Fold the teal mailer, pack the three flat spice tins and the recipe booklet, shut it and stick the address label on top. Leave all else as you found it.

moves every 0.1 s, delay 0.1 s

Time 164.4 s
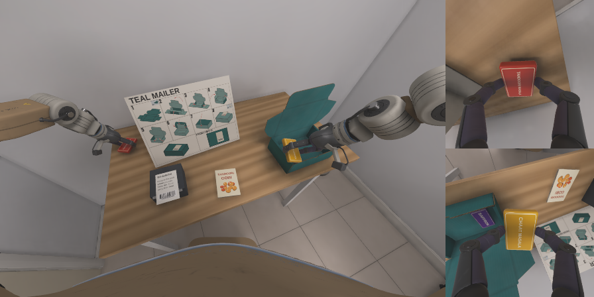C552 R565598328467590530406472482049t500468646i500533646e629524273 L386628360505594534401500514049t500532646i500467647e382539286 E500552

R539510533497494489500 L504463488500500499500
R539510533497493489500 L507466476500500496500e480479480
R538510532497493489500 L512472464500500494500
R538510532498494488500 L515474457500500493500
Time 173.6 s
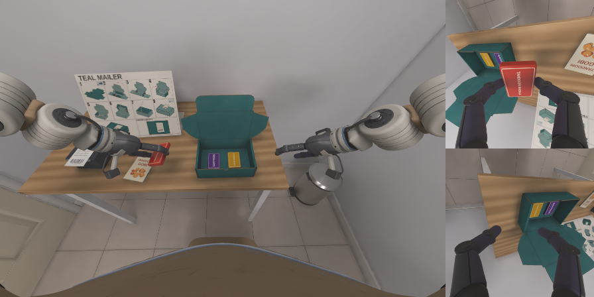C552 R554595320461585536408463488065t500459646i500541646e629525273 L446595320539585535408537513049t500532646i500467647e370525273 E500552

B500474510
B500482506
B500491503
hold
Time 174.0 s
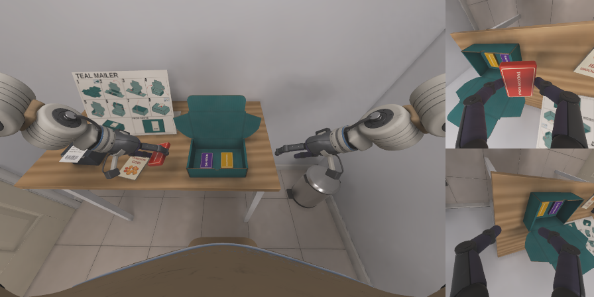C552 R554595320461585536408462488065t500459646i500541646e629525273 L446595320539585535408537513049t500532646i500467647e370525273 E500552

hold
hold
hold
hold
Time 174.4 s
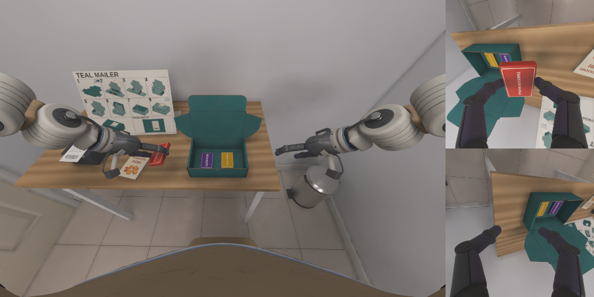C552 R554595320461585536408463488065t500459646i500541646e630525272 L447595320539585535408537513049t500532646i500467647e371525273 E500552

L511501503500499502500
L522504508500498505500
L535508514499498508500
L545510517499497510500
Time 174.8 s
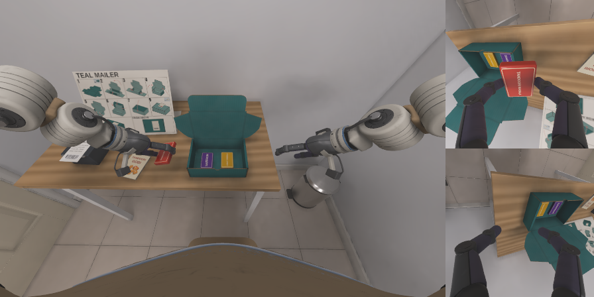C552 R554595320461585536408463488065t500459646i500541646e630525273 L455597324533587535406531511049t500532646i500467647e382523285 E500552

L549511518499497511500
L550511518499497511500e578492537
L549512517499496511500e581495527
L548512518500496511500
